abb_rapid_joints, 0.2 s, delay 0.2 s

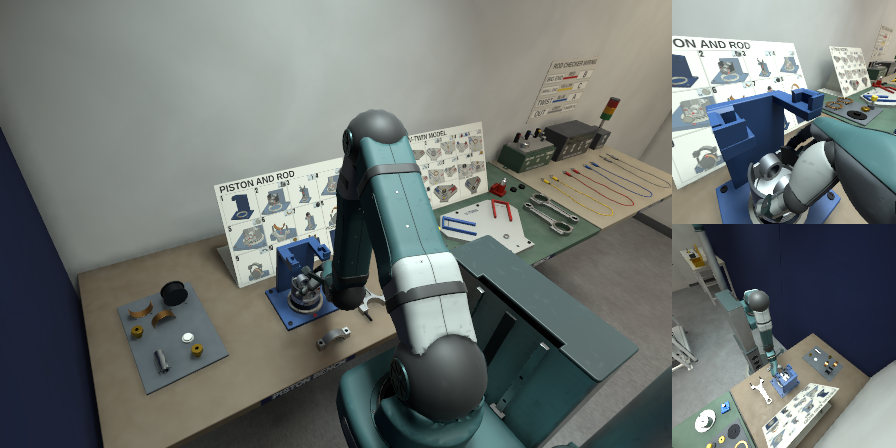R joints 105 55 130 -58 55, -35 -479 89, 36 -54 -76, -83 -56 0, 50, tips 14 2 125, 15 88 125, 6 45 63. Torso joints 796. Base. Camera 349 140 856, -47 -64 -61, -85 52 10
MoveAbsJ [105.4,54.8,130.2,-57.6,55.0], vmax, fine, tool0;
g_MoveTo 50.0;
Set_thumb [14.3,1.5,124.5];
Set_index [14.6,88.5,125.2];
Set_middle [6.4,44.5,63.2];
Set_torso [796.3];
Set_base [0.0,0.0,0.0];

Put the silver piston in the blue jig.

MoveAbsJ [105.6,57.5,128.9,-59.5,55.5], vmax, fine, tool0;
g_MoveTo 34.4;
Set_thumb [16.4,28.8,123.3];
Set_index [17.1,59.8,122.1];
Set_middle [6.4,44.6,63.2];
Set_base [-0.2,0.0,0.0];
